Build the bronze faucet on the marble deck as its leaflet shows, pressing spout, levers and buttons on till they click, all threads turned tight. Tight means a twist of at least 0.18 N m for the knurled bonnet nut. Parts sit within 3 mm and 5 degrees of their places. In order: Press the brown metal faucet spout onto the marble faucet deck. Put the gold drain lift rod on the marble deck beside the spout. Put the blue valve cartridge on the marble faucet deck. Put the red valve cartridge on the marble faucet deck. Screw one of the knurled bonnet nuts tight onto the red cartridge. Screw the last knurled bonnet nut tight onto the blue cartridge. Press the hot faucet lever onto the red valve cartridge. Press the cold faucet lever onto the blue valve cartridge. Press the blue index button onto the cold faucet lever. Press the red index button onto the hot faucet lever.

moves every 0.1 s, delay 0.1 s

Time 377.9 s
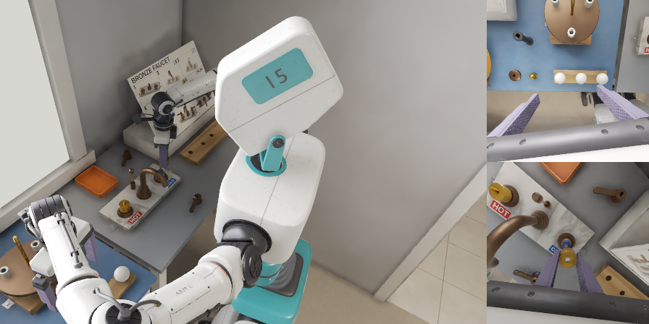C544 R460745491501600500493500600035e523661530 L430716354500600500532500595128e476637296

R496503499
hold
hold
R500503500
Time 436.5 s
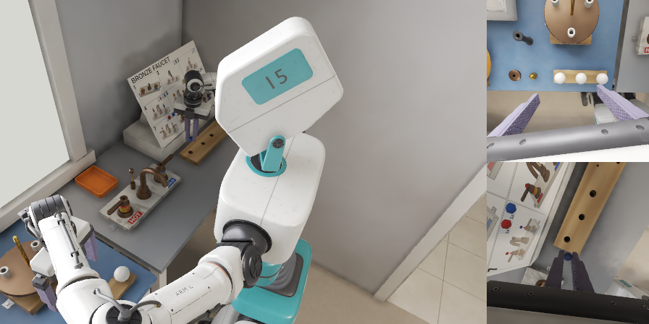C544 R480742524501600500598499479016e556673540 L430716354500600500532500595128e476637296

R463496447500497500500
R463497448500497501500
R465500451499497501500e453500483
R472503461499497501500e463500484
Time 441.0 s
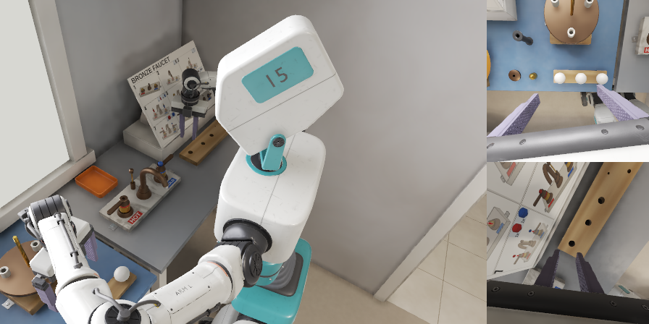C544 R481743533500600500599500486036e555674540 L430716354500600500532500595128e476637296

R530512553
R529512553
R530513553
R530513553
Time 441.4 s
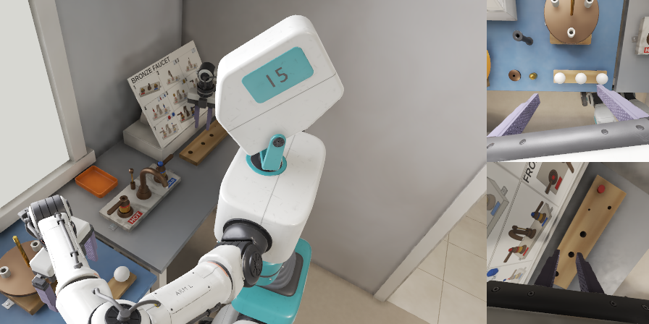C544 R493748556500600500599500486036e566674540 L430716354500600500532500595128e476637296

R529513552
R528513551
R527512548
R522510538
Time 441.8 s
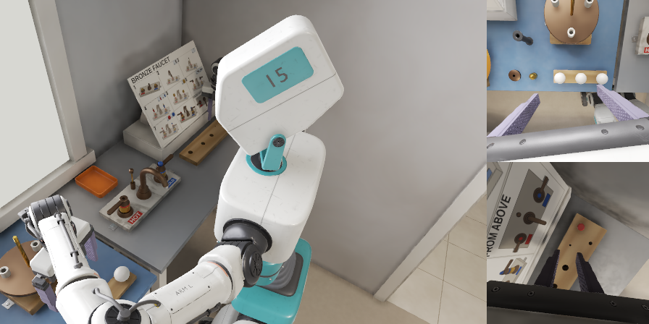C544 R506754579500600500599500486036e568675540 L430716354500600500532500595128e476637296

R513507525
R506504514
R502501506
hold
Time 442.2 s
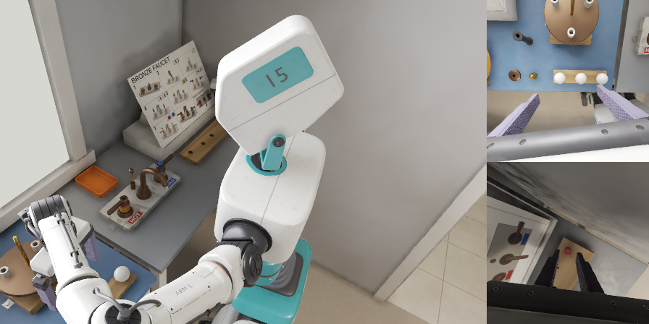C544 R513758592500600500599500486036e565676540 L430716354500600500532500595128e476637296

hold
hold
hold
R499500500
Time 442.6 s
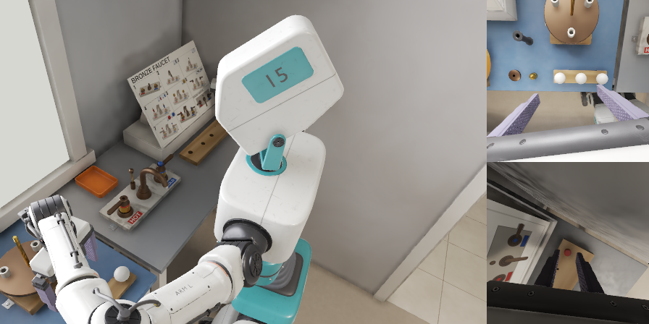C544 R513758592500600501599500486036e565676540 L430716354500600500532500595128e476637296

hold
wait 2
R500507500
R500514500
R500517500
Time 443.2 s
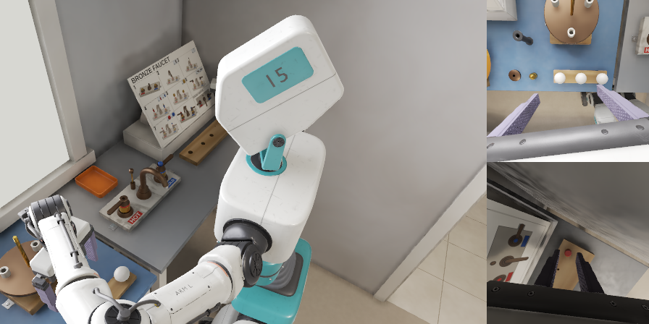C544 R512759592500600501599500486036e564677540 L430716354500600500532500595128e476637296

R500515500
R500509500
hold
hold
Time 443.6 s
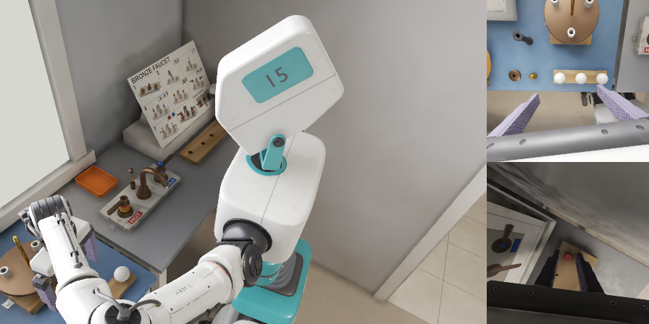C544 R512765592500600500599500486036e563678540 L430716354500600500532500595128e476637296

R500499500500500500464
hold
R500500500
hold
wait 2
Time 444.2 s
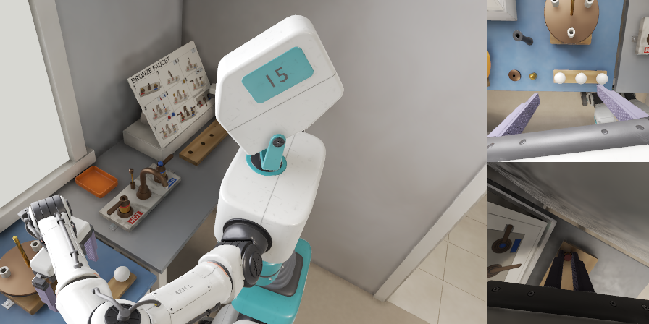C544 R512764592500600501599500486017e563678540 L430716354500600500532500595128e476637296

R500499500
R500492499
R499482496
R492470485
R484462472499500500500
